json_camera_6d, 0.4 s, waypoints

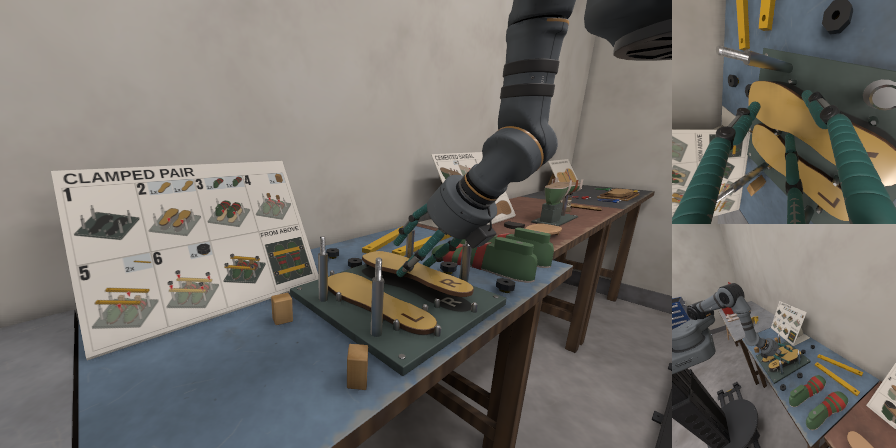R 157 72 660, -35 60 71, 93 27 24, 74. Base. Camera 311, 0 -97 -26
{"arm": {"position": [0.157, 0.072, 0.660], "rotation": [0.044, -0.751, 0.659, 0.934, 0.265, 0.240], "gripper": 0.074}, "base": [0.000, 0.000, 0.000]}

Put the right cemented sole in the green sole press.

{"arm": {"position": [0.157, 0.088, 0.663], "rotation": [0.044, -0.749, 0.661, 0.933, 0.268, 0.241], "gripper": 0.062}, "base": [0.000, 0.000, 0.000]}
